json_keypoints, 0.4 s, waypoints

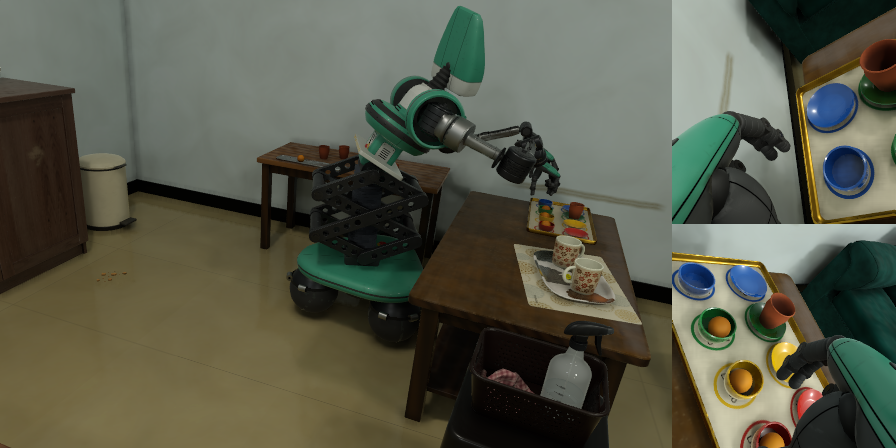R 651 -31 602, 0 1 -100, 97 24 1, 63, tips 15 8 124, 24 86 125, 7 86 125, -10 40 66, -22 39 59. L 757 224 596, 1 2 -100, -99 11 0, 74, tips 15 -2 124, 24 -91 126, 6 -92 125, -10 -40 66, -21 -39 59. Base. Camera -261 -1909 1183, 6 92 -38, 100 -3 8
{"right": {"points": [650.2, -32.2, 722.2, 610.4, -41.1, 601.9, 691.0, -21.3, 602.4], "thumb": [15.0, 8.1, 124.2], "index": [23.8, 86.1, 125.2], "middle": [6.5, 86.1, 125.4], "ring": [-10.1, 40.2, 66.2], "little": [-21.7, 39.1, 59.3]}, "left": {"points": [756.5, 221.7, 716.3, 710.3, 229.1, 596.1, 804.2, 218.2, 596.6], "thumb": [14.9, -2.1, 124.4], "index": [23.8, -91.5, 125.7], "middle": [6.3, -91.8, 125.2], "ring": [-10.1, -40.1, 65.9], "little": [-21.3, -39.1, 59.4]}, "base": [0.0, 0.0, 0.000]}

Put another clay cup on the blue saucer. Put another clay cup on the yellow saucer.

{"right": {"points": [606.1, -62.2, 722.2, 558.9, -67.7, 602.3, 652.5, -55.9, 602.0], "thumb": [15.1, 2.3, 124.6], "index": [23.7, 91.4, 125.6], "middle": [6.5, 91.6, 125.8], "ring": [-10.2, 40.2, 66.1], "little": [-21.4, 39.1, 59.4]}, "left": {"points": [700.1, 303.9, 716.4, 652.7, 311.3, 596.5, 747.0, 299.8, 596.2], "thumb": [14.9, -1.8, 124.3], "index": [23.7, -91.2, 125.7], "middle": [6.2, -91.9, 125.2], "ring": [-10.2, -40.0, 65.9], "little": [-21.0, -39.1, 59.4]}, "base": [0.1, -0.2, -0.001]}
